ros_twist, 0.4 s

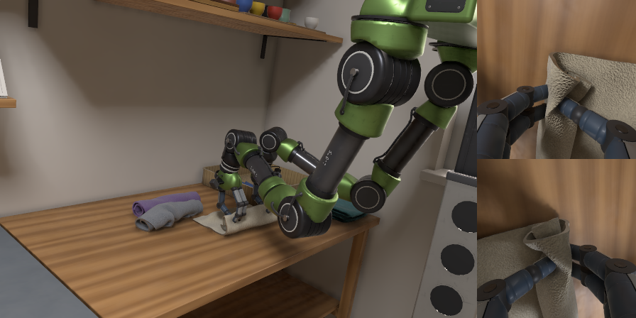R 514 -78 48, -36 0 -93, -93 5 36, 7, tips 0 -9 141, 12 15 146, -12 16 147. L 514 87 48, -36 -1 -93, 93 6 -36, 5, tips 0 9 142, 12 -14 146, -12 -12 145. Base. Camera -292 1039 533, 63 -74 -23, -73 -67 13

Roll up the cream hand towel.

right_twist: {linear: {x: -0.083, y: -0.001, z: -0.008}, angular: {x: 0.01, y: -0.39, z: 0.01}}
right_gripper: {position: 0.000}
right_thumb: {thumb_x: 0.000, thumb_y: 0.003, thumb_z: 0.000}
right_index: {index_x: 0.000, index_y: 0.000, index_z: 0.000}
right_middle: {middle_x: 0.000, middle_y: 0.000, middle_z: 0.000}
left_twist: {linear: {x: -0.085, y: 0.001, z: -0.008}, angular: {x: 0.00, y: -0.39, z: 0.00}}
left_gripper: {position: 0.000}
left_thumb: {thumb_x: 0.000, thumb_y: 0.000, thumb_z: 0.000}
left_index: {index_x: 0.000, index_y: 0.000, index_z: 0.000}
left_middle: {middle_x: 0.000, middle_y: 0.000, middle_z: 0.000}
cmd_vel: {linear: {x: 0.000, y: 0.000}, angular: {z: 0.000}}
